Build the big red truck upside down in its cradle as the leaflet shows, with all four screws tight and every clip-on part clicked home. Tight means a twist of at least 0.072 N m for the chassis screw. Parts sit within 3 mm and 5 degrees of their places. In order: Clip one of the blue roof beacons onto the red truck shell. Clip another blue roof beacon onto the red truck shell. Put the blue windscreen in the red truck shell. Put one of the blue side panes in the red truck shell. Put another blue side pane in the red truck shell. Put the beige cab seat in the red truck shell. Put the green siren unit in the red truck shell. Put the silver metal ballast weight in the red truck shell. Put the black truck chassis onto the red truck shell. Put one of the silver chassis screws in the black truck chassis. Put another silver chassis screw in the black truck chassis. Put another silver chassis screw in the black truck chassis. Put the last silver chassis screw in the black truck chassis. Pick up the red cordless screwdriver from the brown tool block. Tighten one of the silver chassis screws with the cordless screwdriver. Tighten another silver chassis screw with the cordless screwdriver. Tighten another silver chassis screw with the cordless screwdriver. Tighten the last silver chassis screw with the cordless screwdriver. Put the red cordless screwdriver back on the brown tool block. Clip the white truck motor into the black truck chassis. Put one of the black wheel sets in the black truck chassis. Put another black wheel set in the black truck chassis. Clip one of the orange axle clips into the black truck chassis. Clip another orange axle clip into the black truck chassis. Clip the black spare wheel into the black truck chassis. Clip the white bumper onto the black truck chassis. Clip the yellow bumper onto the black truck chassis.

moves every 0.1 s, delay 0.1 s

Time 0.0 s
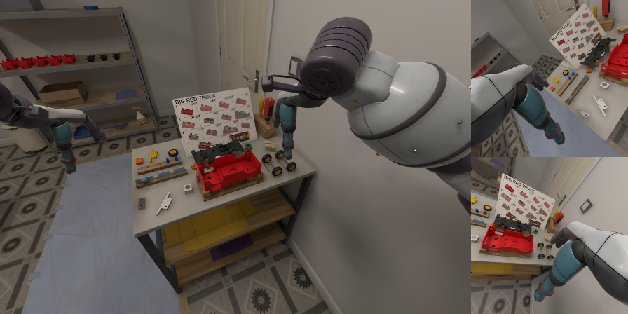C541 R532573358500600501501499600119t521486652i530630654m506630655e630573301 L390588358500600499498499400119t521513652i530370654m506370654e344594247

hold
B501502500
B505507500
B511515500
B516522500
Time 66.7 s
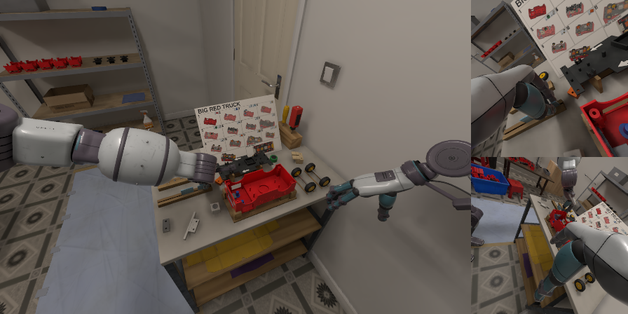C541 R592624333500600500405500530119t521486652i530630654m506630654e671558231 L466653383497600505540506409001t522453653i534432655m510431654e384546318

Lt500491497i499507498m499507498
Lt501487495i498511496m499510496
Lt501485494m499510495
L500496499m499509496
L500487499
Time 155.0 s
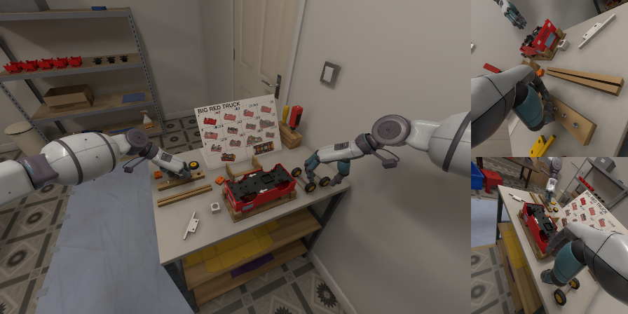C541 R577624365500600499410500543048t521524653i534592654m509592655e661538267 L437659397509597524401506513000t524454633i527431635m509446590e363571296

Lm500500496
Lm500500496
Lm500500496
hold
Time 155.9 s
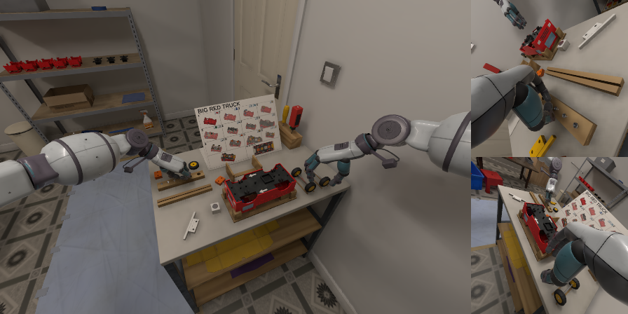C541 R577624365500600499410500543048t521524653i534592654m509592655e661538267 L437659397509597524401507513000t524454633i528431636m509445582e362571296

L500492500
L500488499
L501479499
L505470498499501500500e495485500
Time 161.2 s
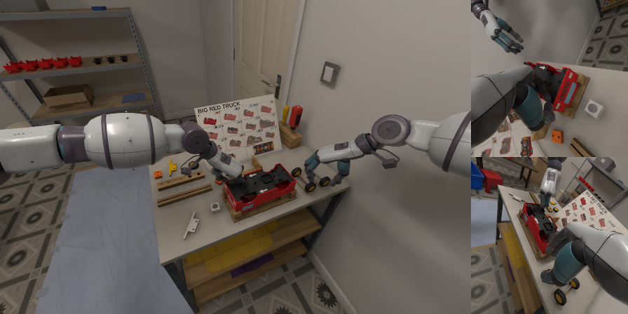C541 R577624365500600499410500543048t521524653i534592654m509592655e661538267 L493639374496596528401492514000t525454634i528431636m509445582e376554312

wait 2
L499500500t500498499i500502499
Lt500499500i500501500
Lt500501500i500499500
hold
Lt500502500i500498500
Lt500502500
Lt500505500i499495500m500500501
Li499494500m500501506
Li499495499m500500507
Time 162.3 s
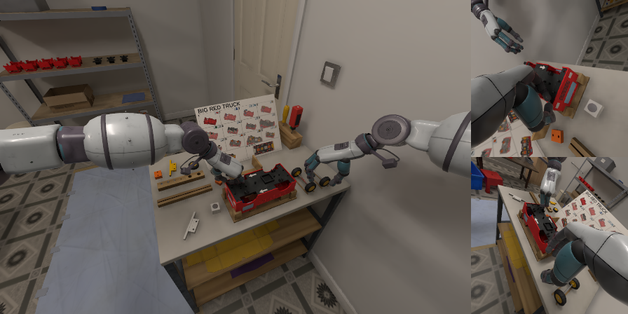C541 R577624365500600499410500543048t521524653i534592654m509592655e661538267 L493639374496596528401492514001t524458634i527428636m509445583e375554312

Lt500501500m500500507
Li500498500m500500505
L501500500i500498500m500500503
Lm500500502
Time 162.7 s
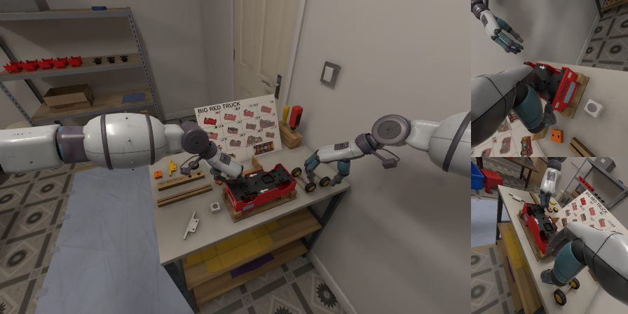C541 R577624365500600499410500543048t521524653i534592654m509592655e661538267 L493639374496596528401492514004t524460634i527425635m509446591e375554312

hold
Li499497501m500500501
hold
Li499497502
L500496500
L501488500
L497480502
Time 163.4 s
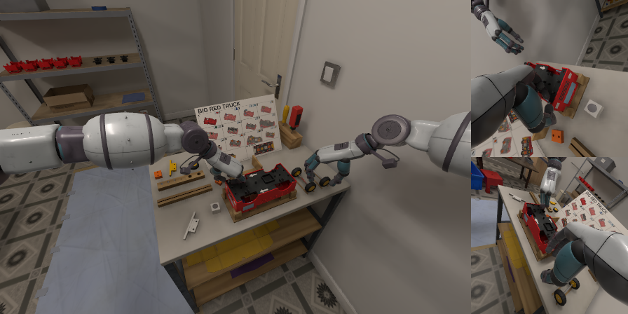C541 R577624365500600499410500543048t521524653i534592654m509592655e661538267 L493637374496596528401492514005t524460634i526422636m509446593e375553311

L489475504i500501499
L476478508499500498500
L460489513499500497500e477499481
L447502517498500496500i500501500e474505477
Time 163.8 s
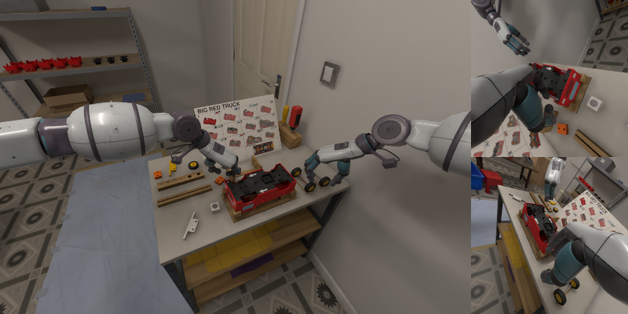C541 R576624365500600499410500543048t521524653i534592654m509592655e661538267 L483629377498596528401494514005t524460634i526423635m509446593e368551307

L441510520498500496500e475510476
L440515520498500496500e479514477
L442519520499499497500e483515479
L443521520499499497500e487515483
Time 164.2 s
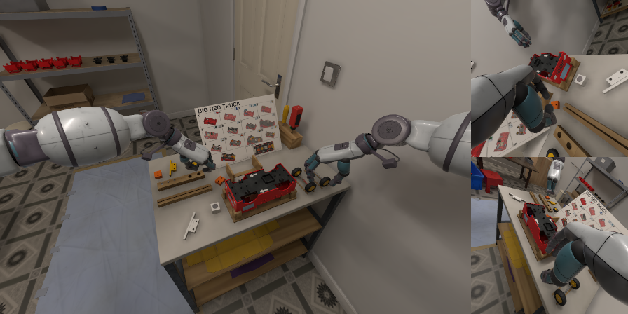C541 R577624365500600500410500543048t521524653i534592654m509592655e661538267 L459634385504597526401500514005t524460634i526423636m509446593e360556297

L444526519498500497500e491517486
L449526517499500497500e494516490
L458524515500499497500e497514493
L468523510e500512497
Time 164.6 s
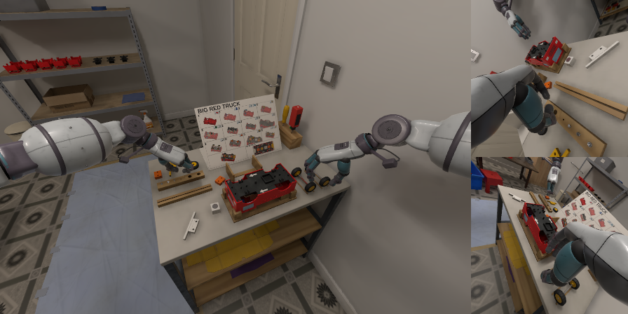C541 R577624365500600499410500543048t521524653i534592654m509592655e661538267 L438644392509597524401506513005t524460634i526423636m509446593e357563292

L479518508500500499500
L487516504
L493514503
L496510502
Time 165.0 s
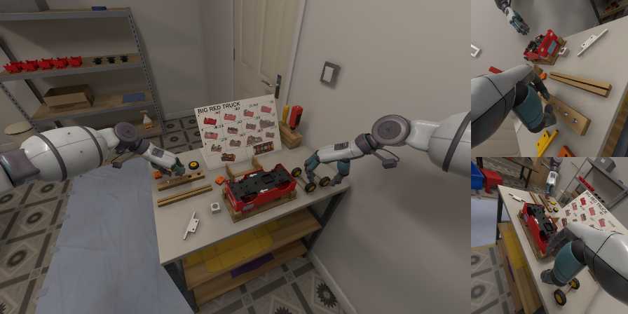C541 R577624365500600499410500543048t521524653i534592654m509592655e661538267 L432651394510597523401507514005t524460634i526423636m509446593e358567292

L498507501
L499505500
L500504500
L500503500
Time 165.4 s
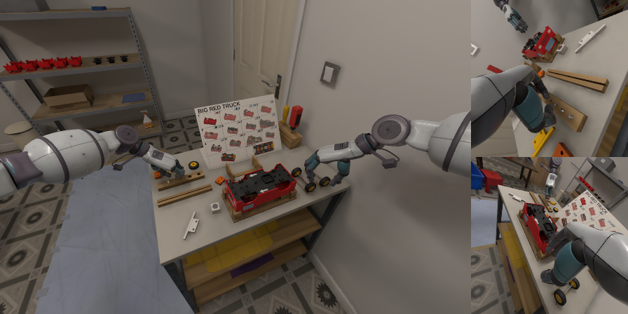C541 R577624365500600499410500543048t521524653i534592654m509592655e661538267 L431654395510597524401507513005t524460634i526423636m509446593e358568292

hold
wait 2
L500501500
L500503500
L500505500
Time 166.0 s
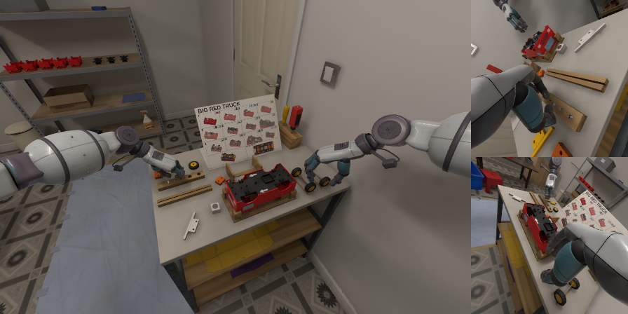C541 R577624365500600499410500543048t521524653i534592654m509592655e661538267 L431655395510597524401507513005t524460634i526423636m509446593e358569292

L500506500
L500506500
L500506499
L500506499
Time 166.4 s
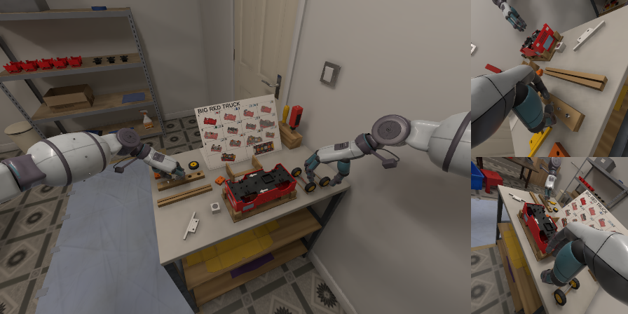C541 R577624365500600499410500543048t521524653i534592654m509592655e661538267 L431657395510597524401507513005t524460634i526423636m509446593e359570292

L500505500
L500504500
L500504500
L500505500
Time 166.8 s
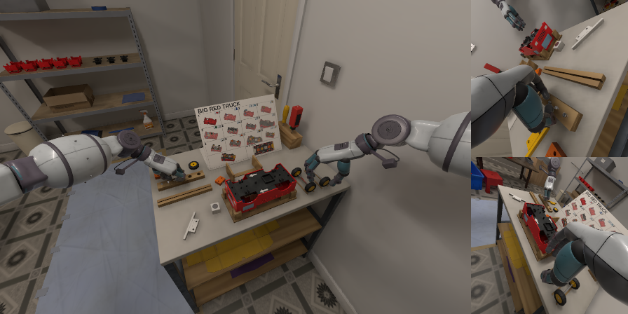C541 R577624365500600499410500543048t521524653i534592654m509592655e661538267 L431659394510597524401507513005t524460634i526423636m509446593e359571292

L500505500e501499502
L500500500
hold
hold
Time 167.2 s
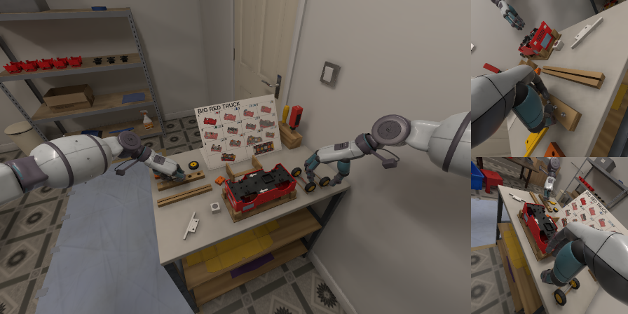C541 R577624365500600499410500543048t521524653i534592654m509592655e661538267 L431660394510597524401507513004t524460633i526423635m509446593e359570293

hold
hold
hold
L500498499i500501500
L500496498t500496500i501504500
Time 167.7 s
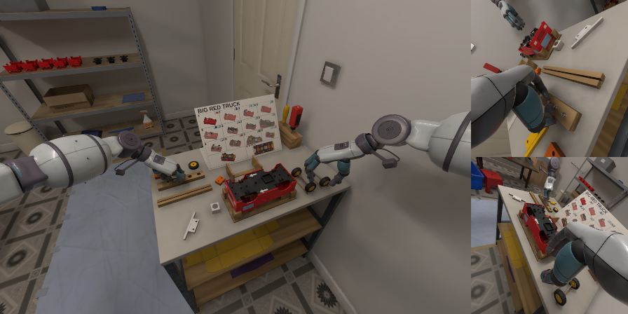C541 R577624365500600499410500543048t521524653i534592654m509592655e661538267 L431659394510597524401507513004t524460633i526423636m509446593e359570292

Lt500495500i501505500
Li501505500
Lt500496500i500505500
Lt500497500i500505500
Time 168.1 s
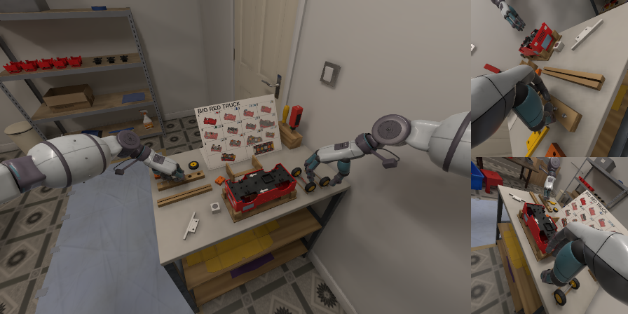C541 R577624365500600499410500543048t521524653i534592654m509592655e661538267 L431658394510597524401507513000t524455634i527429636m509446593e359570292

Lt500497500i501505500
Lt500501499i500501499
Lt500498498i500502498m500500499
Li500503498m500501496
